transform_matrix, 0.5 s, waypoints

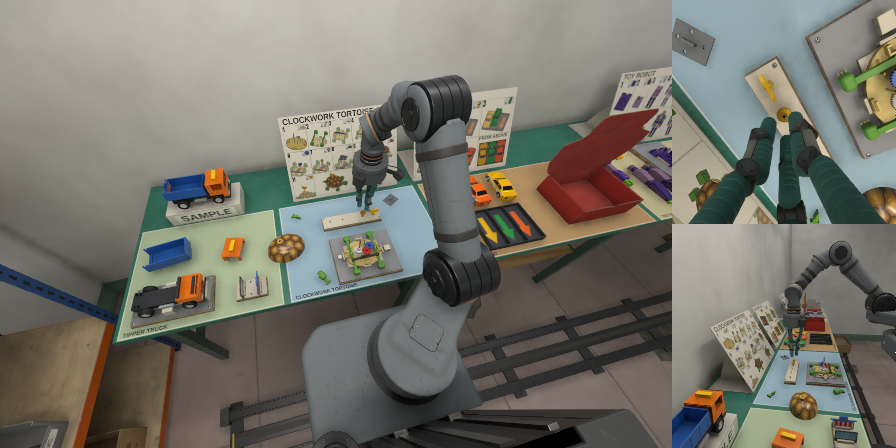R 545 -76 85, 0 0 -100, -97 -22 0, 17. Base. Head -13 54. Camera 11 152 768, 57 -14 -81, -23 -97 0
matrix: 0.224 -0.975 0.003 0.545 -0.975 -0.224 0.005 -0.076 -0.004 -0.004 -1.000 0.085; gripper: 0.017
base: 0.000 0.000 0.000
head: -0.235 0.950

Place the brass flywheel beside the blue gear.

matrix: 0.223 -0.975 0.001 0.545 -0.975 -0.223 0.005 -0.075 -0.005 -0.003 -1.000 0.050; gripper: 0.029
